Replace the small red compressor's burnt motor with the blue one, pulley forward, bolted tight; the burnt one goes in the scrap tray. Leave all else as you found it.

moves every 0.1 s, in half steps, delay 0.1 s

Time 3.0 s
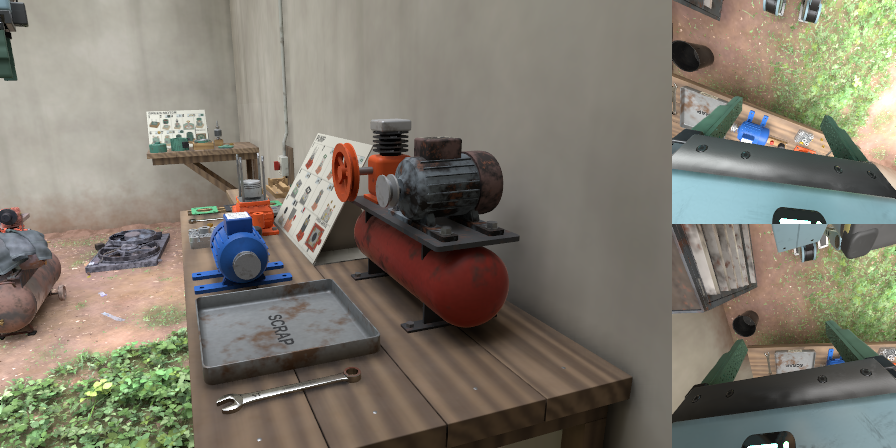C515 R367486382500600500450500587110e330463323 L357492469499600499451500587110e302473510

hold
B502499500
B507496499
B514492497
B521487495
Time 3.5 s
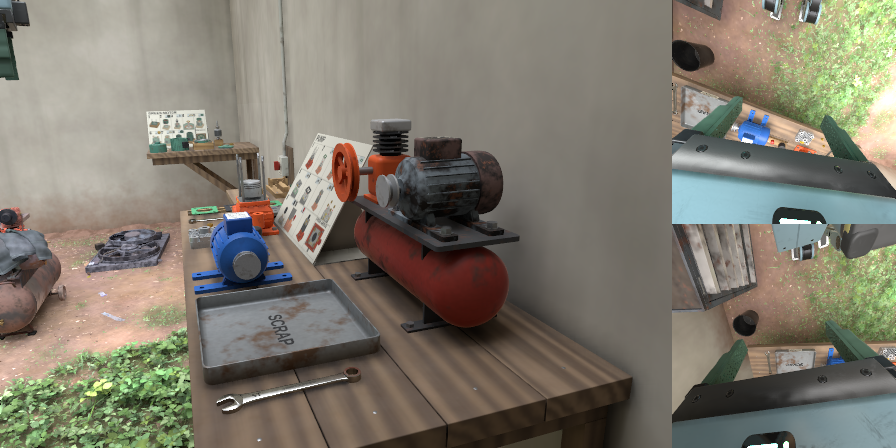C515 R369486382500600500450500587110e331463323 L358491469499600499451500587110e303473510

B528482494
B534479493
B539476492
B544473491
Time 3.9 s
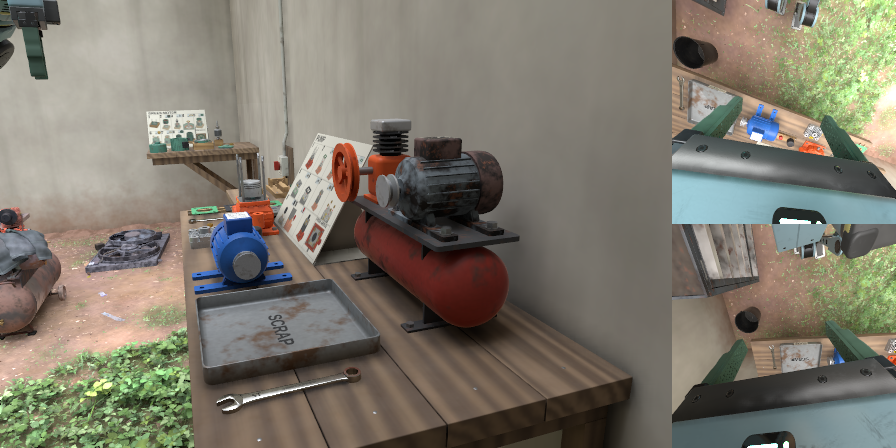C515 R383486379500600500452500588110e343463321 L375491467499600499453500588110e318473509

B549470490
B553467489
B555465488
B557464488
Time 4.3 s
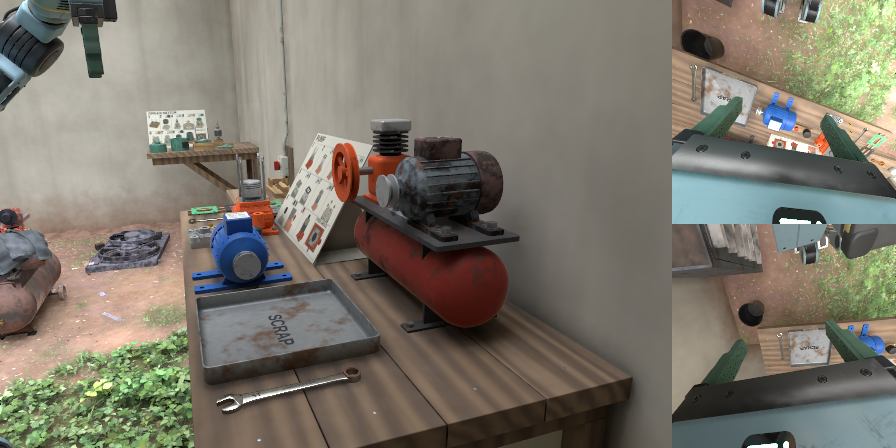C515 R408486375500600500455500589110e365463318 L402492462499600499455500590110e346473506

B560463487
B561462487
B560463488
B559463488
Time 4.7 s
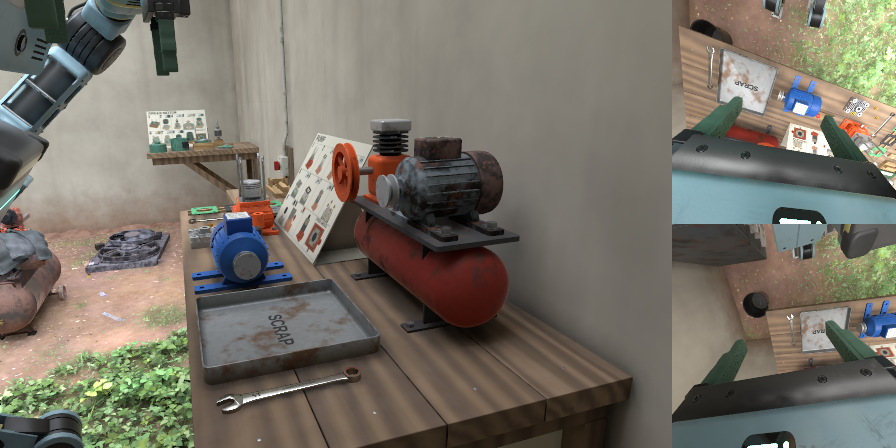C515 R437486368500600500458500591110e391463312 L435492455499600499459500591110e380473502

B557464488
B555466488
B553467489
B549470490
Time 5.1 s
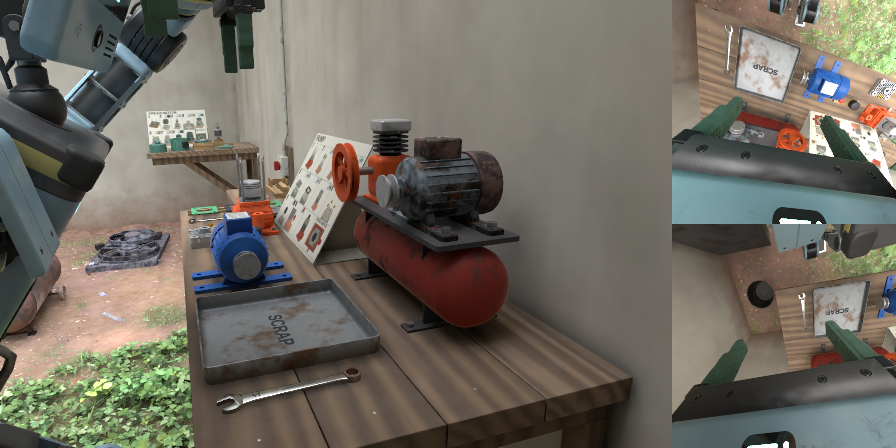C515 R465486360500600500462500592110e417463306 L465492448499600500462500593110e412473496

B543473491
B538476492
B532480493
B527484494
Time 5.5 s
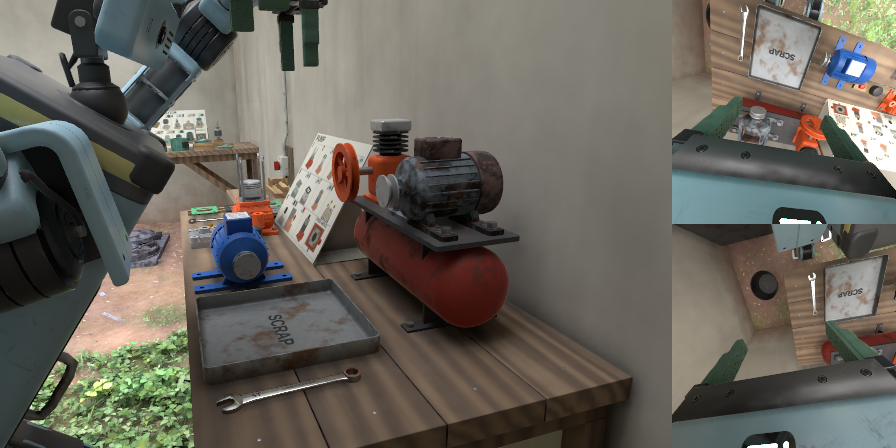C515 R485486354500600500464500593110e437463301 L488492441499600500465500594110e437473491

B520488496
B513492497
B506496499
hold
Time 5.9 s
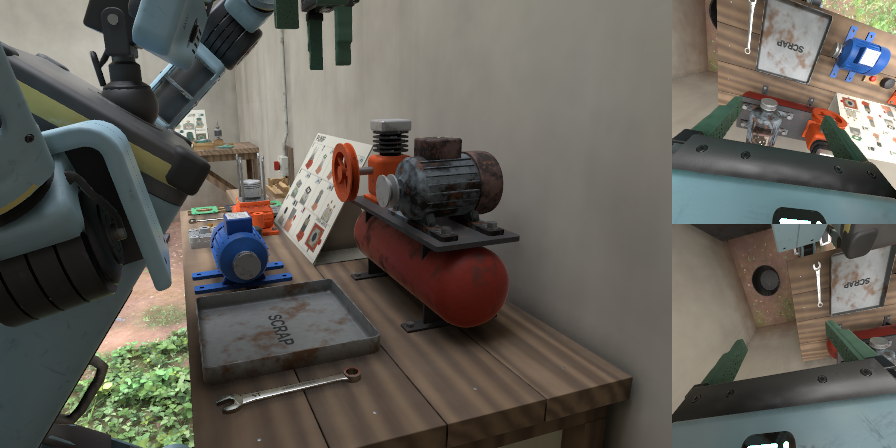C515 R494487351500600500465500594110e446463298 L497492438499600500466500594110e449473488

hold
hold
hold
hold
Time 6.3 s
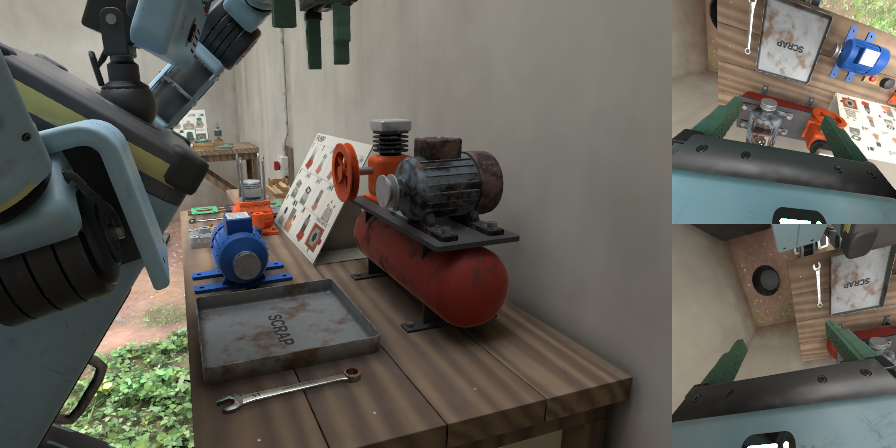C515 R493486351500600500465500594110e446463298 L497492438499600500466500594110e450473488

hold
hold
R500502500e500492496 L500502500e500494506
Re499486494 Le499490508
Re499484492 Le499488510
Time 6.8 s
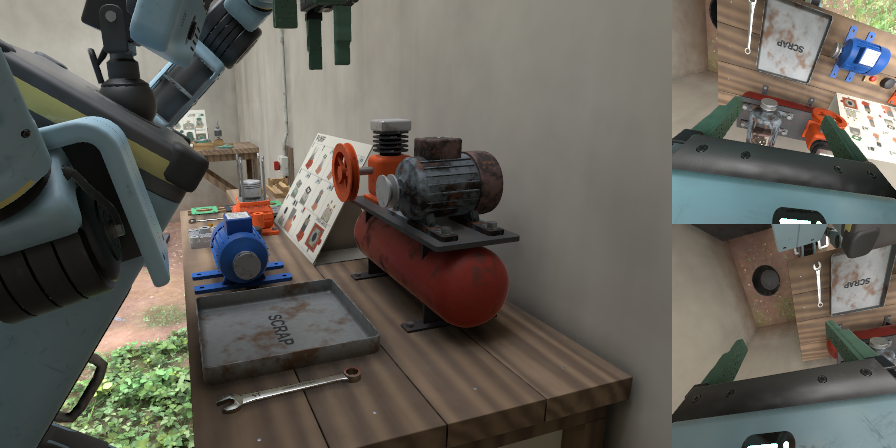C515 R493486351500600500465500594110e446462298 L497492438499600500466500594110e450472488

Re501484492 Le501488510
Re501480490 Le499484510
Re501478490 Le499482512
Re499474490 L502502500e501480512
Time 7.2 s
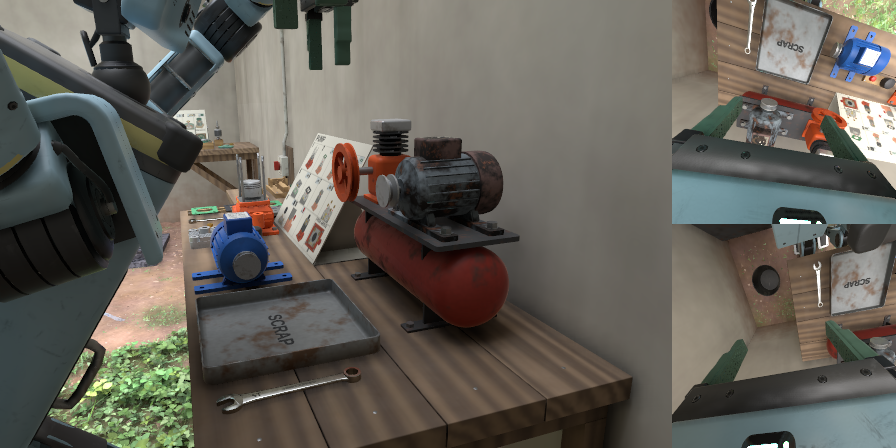C515 R493487351500600500465500594110e446458296 L497492438499600500466500594110e450469490

R502502500e499472490 Le501478514
Re501470488 Le499476514
Re501468488 Le499474514
Re501468490 Le501474512
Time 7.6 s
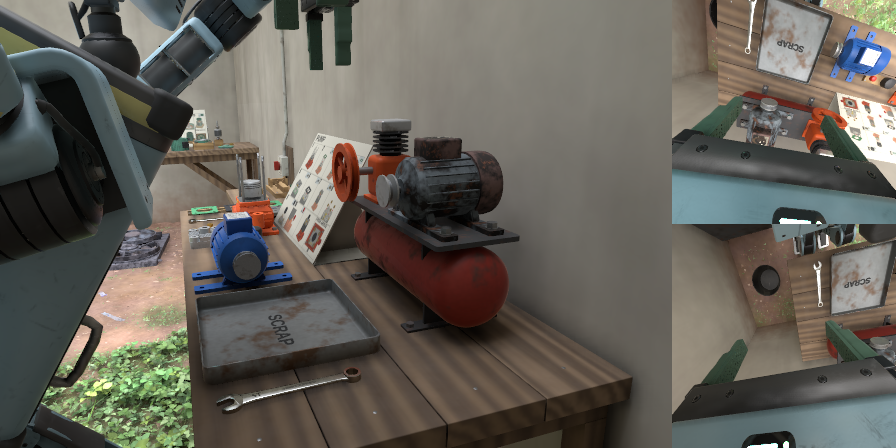C515 R493487351500600500465500594110e446452294 L497492438499600500466500594110e450464493

Re501468490 Le501476512
Re503468490 L500502502e499476510
Re503466492 Le499474510
Re503464492 Le499474508
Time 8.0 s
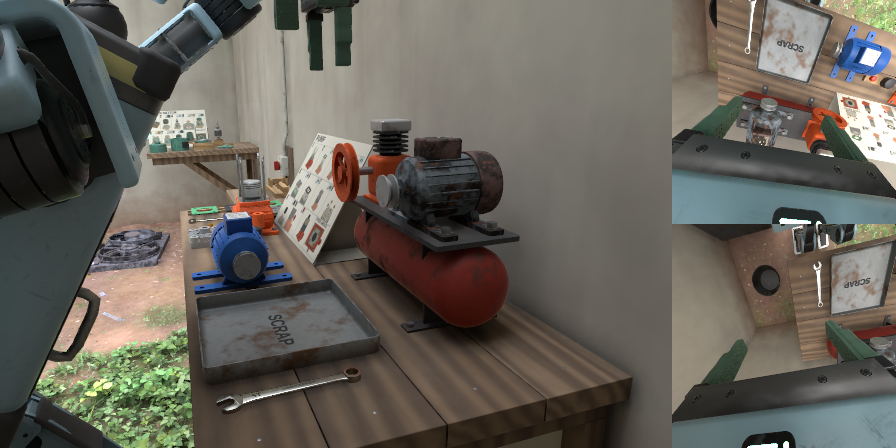C515 R493487351500600500465500594110e446445291 L497492439499600500466500594110e449459496

Re503462492 Le500472506
Re502462494 Le498472506
Re502460494 Le498472504
Re504458496 Le496470504
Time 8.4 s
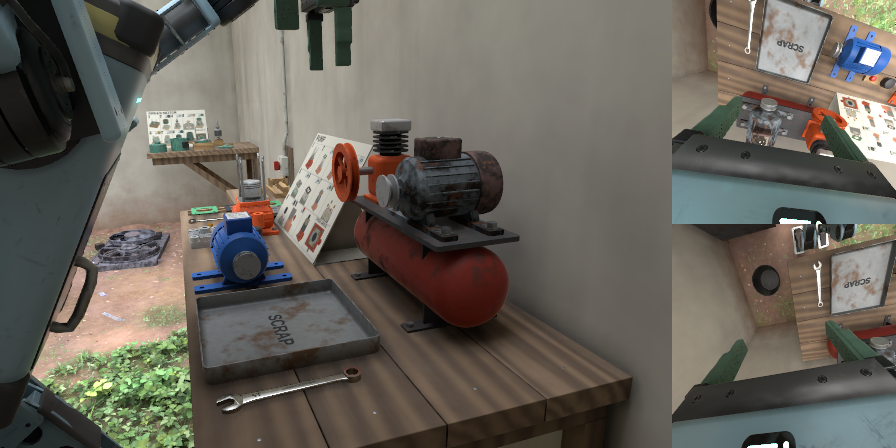C515 R493487351500600500465500594110e447437290 L497492438499600500466500594110e449453497

Re504456498 Le496468502
Re504458498 L500500500e494470500
Re502464500 Le496476498
Re502472500 L502498500e496482498
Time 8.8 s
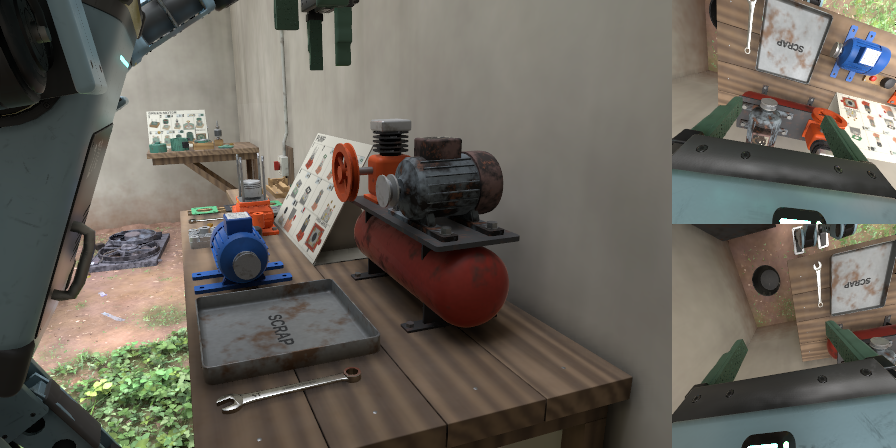C515 R493487351500600501465499594110e447428289 L497492438499600500466500594110e448446498

R500498500e502478500 Le496484498
Re500482500
R500496500 L498498500
hold
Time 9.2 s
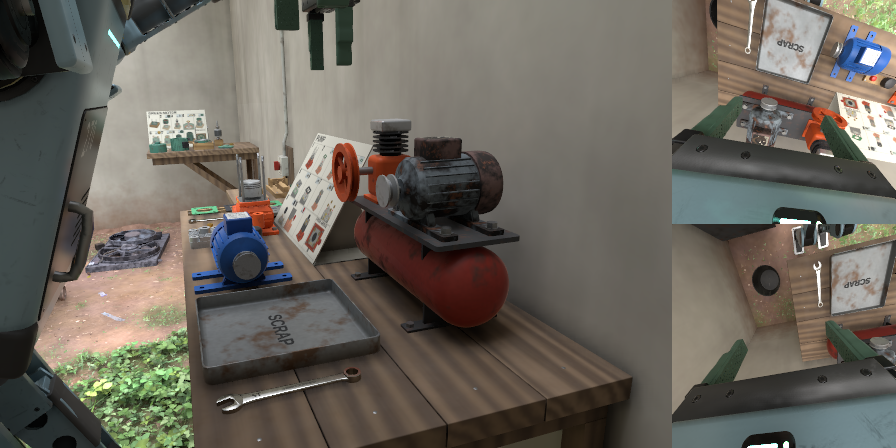C515 R493487351500600501465499594110e448423289 L497492438499600499466500594110e447443497

hold
hold
hold
hold
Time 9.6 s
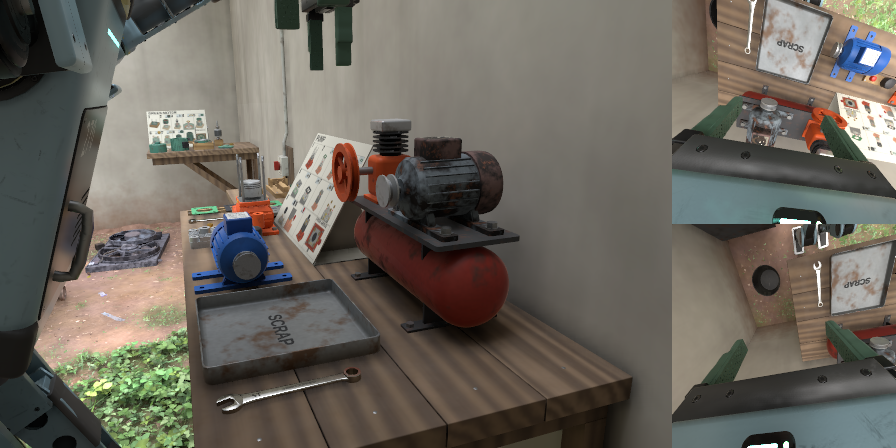C515 R493486351500600501465499594110e448422289 L497492438499600499466500594110e447443498

hold
R500498498
R502498496502504498500
R506496495504508498500
R511494491508512499500
R515492487510516499500
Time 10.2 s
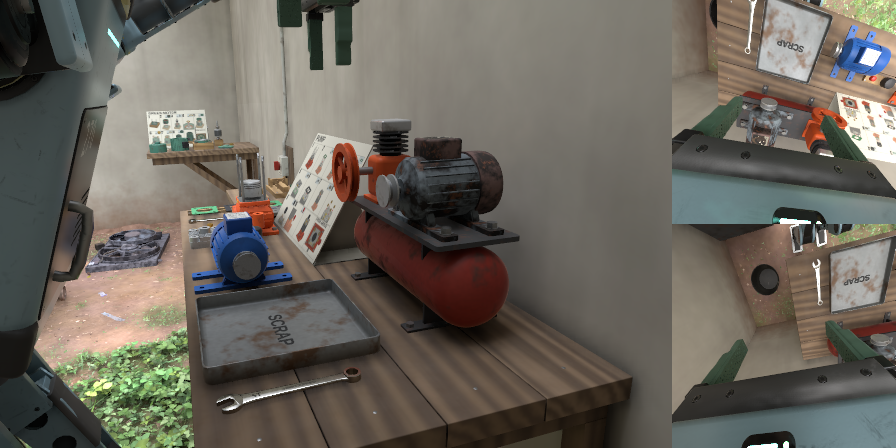C515 R494486350500600502468498595110e447423288 L497492438499600499466500594110e447442498

R519492484512520497500
R522492480516524497500e495532463
R526492476520526498500e498542456
R528494472522530500500e498546458
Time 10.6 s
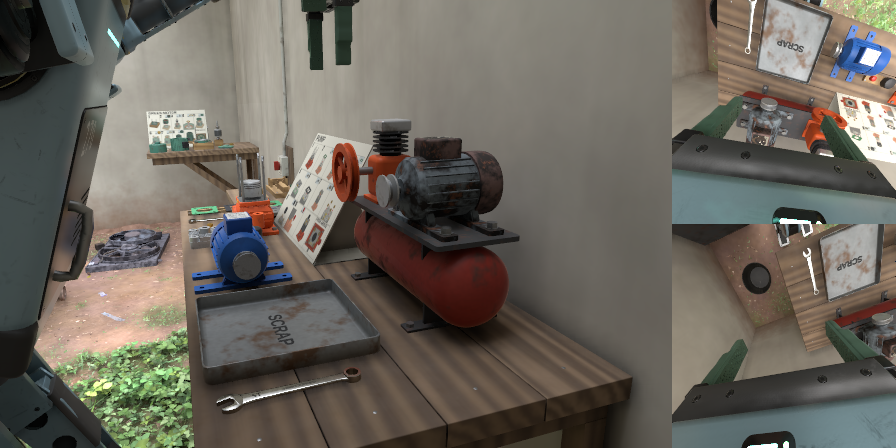C515 R498484347503599512482489598110e446428282 L497492439499600499466500594110e447442498

R531496470524534502500e497552460
R535498471526536504500e499560460
R537502471528536506500e503566460 L500498500
R538510473529536508500e509572461
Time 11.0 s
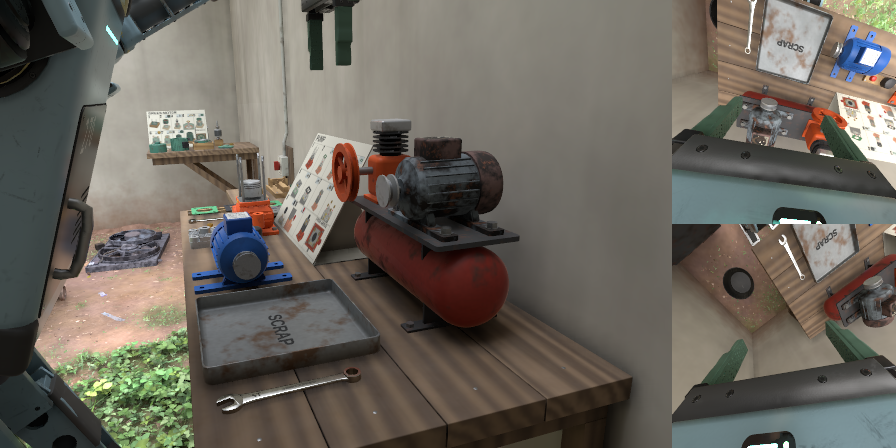C515 R505483341506596529506471595110e446440273 L497492438499600499466500594110e447442498

R540514477529538510500e515578465
R544520484531538515500e522584472
R545526490531534519500e530586478
R546530500530532521500e537586487
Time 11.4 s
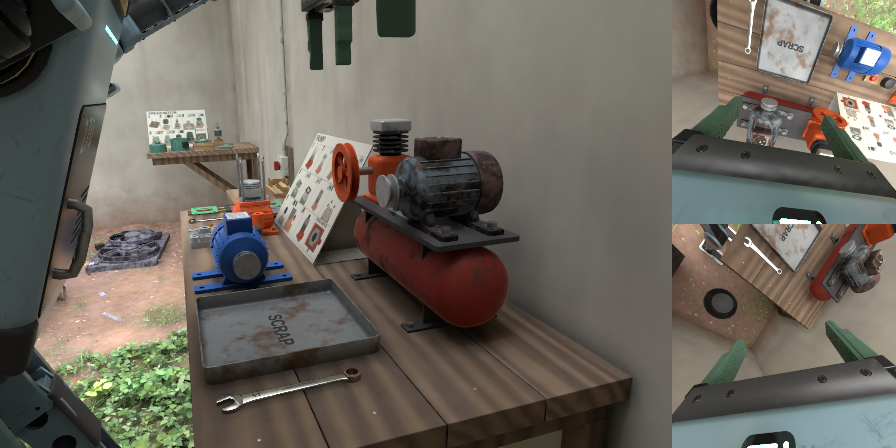C515 R514486336509587548535452581110e449457265 L497492438499600499466500594110e447442497

R547536512530530525500e545586496
R548540526528526528500e556584507
R549540538524524528500e561576515
R548542554521522532500e566572524
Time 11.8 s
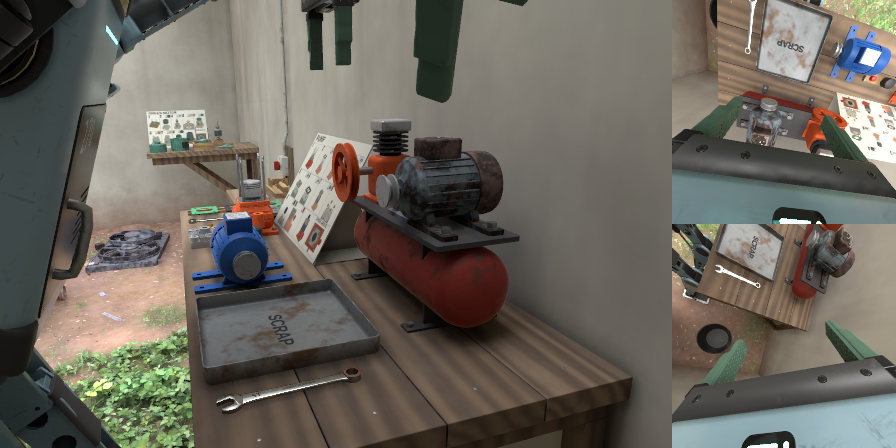C515 R524493339506576565560446559110e459475264 L497492438499600500466500594110e447442497

R545540568517518534500e575564538
R543534584513514533500e582560551
R538536594507508533500e581546559
R532534597501506530500e579528565
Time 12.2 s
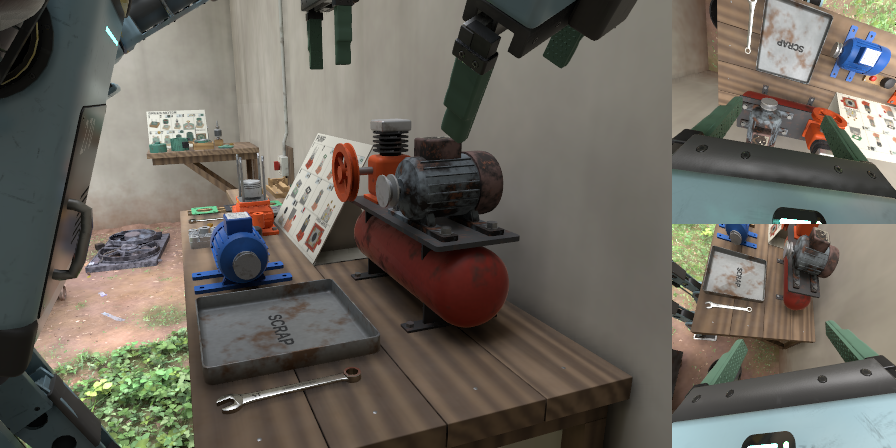C515 R534501353497567574579457543110e474490272 L497492438499600500466500594110e447442497

R526532602496504528500e576520571
R520528602490504523500e572510576
R516526602484502521500e569498582
R510526599480500518500e565486586
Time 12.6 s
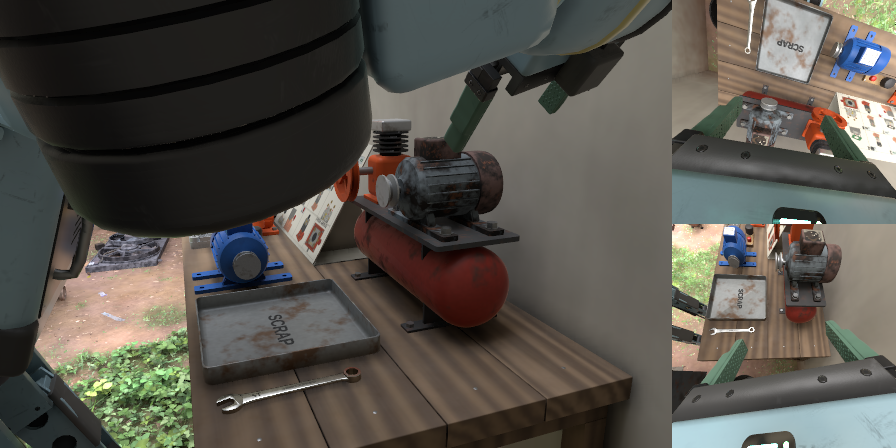C515 R539508375484567572588476541110e491495288 L497492438499600500466500594110e447442497

R506526595477500514500e559476587
R505520587473500510500e549470586
R501518580469500505500e543466588
R502514570470502501500e533462581
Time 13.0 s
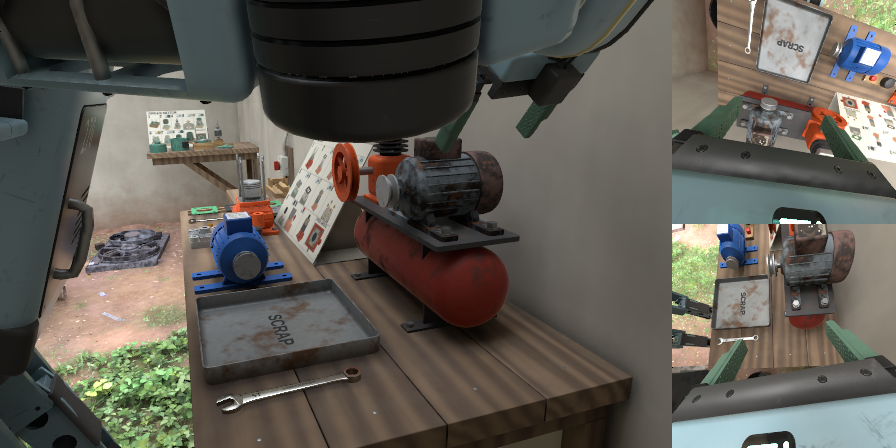C515 R541513395476577560590494544110e504490307 L497491438499600500466500594110e447442497

R503510562470504498500e526458578
R505504555470506494500e520456576
R506502547471506492500e514456571
R505500539473506492500e509458565
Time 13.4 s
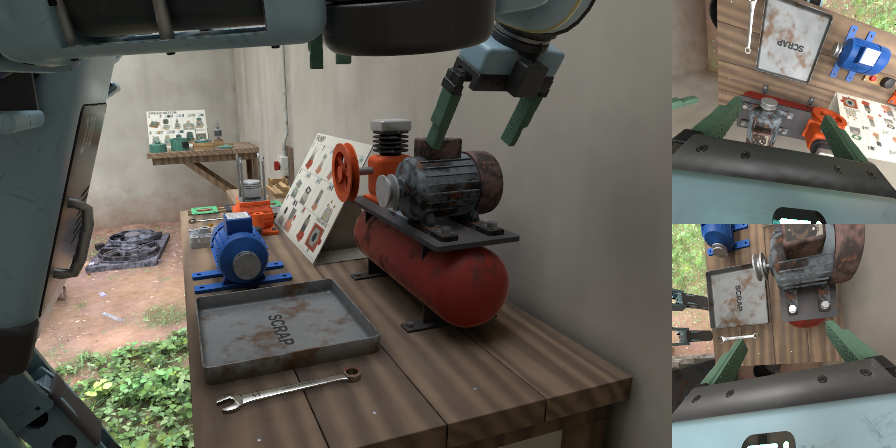C515 R541516409478588541591503542110e510481325 L497491438499600500466500594110e447442497

R507494533475506490500e503458558
R508492527479506488500e500462550
R508494521481506488500e498468544
R509490517483506489500e495468538
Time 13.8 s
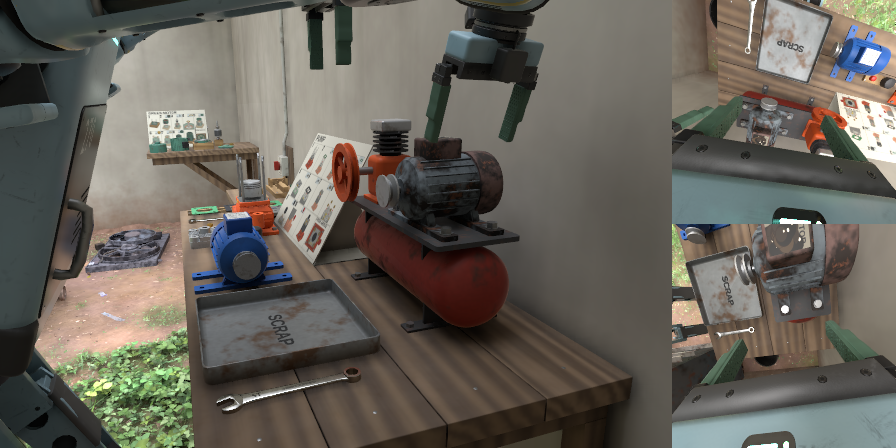C515 R543516417486596524593505537110e511473338 L497492438499600500466500594110e447442497

R507492515485506491500
R507490511489506491500
R505494506493504493500
R504496504496502496500
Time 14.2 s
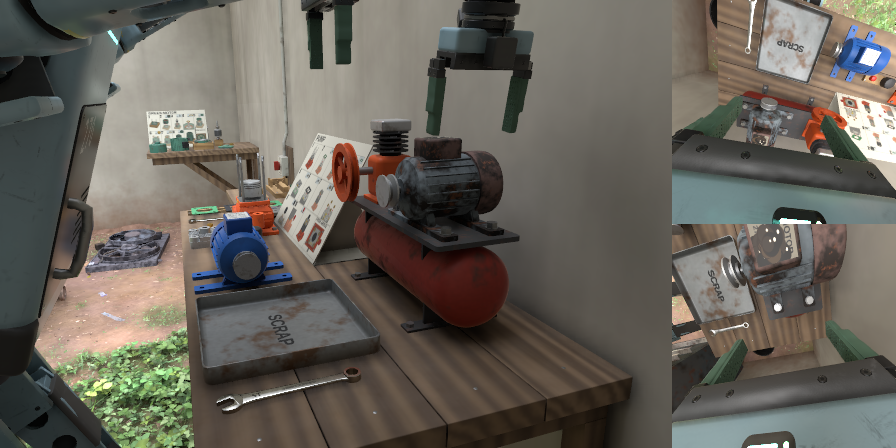C515 R544514420494599514595501532110e510468345 L497492438499600500466500594110e447442497

hold
R500498500498500498500
hold
R500500500500500500500
